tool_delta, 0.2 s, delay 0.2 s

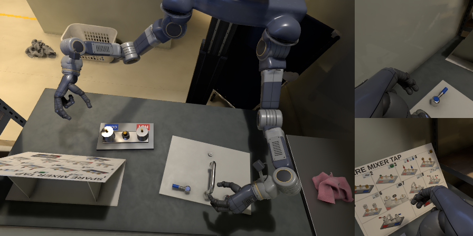R -306 618 379, 50 69 -52, -73 1 -69, 67, tips 15 6 125, 23 88 126, 7 88 125, -10 40 66, -21 39 59. L 230 692 108, -50 79 36, 58 0 81, 43, tips 15 -18 124, 24 -75 125, 6 -76 125, -10 -41 65, -21 -40 59. Base. Camera 828, 10 85 51, 99 -12 0

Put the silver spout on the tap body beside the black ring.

R500500500500500500501t500500500i500500500r500500499l500500500 L440501531499502501501t499500500i500499500m500500500r500500500l500500501 B500500500
